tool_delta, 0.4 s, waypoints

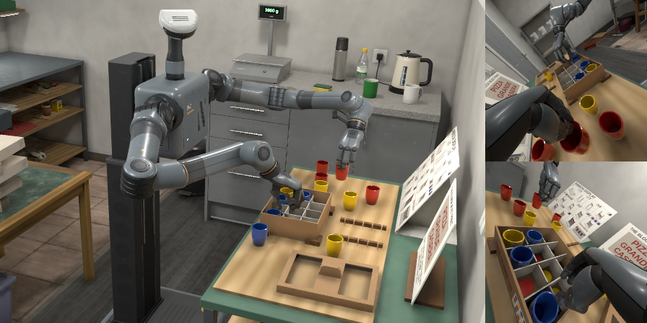R 172 776 1575, 2 100 6, 98 -3 19, 24, tips 17 27 123, 25 67 125, 6 67 124, -13 40 66. L 393 752 1868, -7 100 -2, 32 4 95, 0, tips 17 -41 122, 24 -53 124, 6 -52 124, -13 -40 59. Base. Camera 878, 2 37 93, 100 -5 0

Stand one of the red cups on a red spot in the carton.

R500500500500500500501t500500500i500501500m500500500r500500499 L517411475500500500501t503476488i499514494m500511494r500499498 B500500500
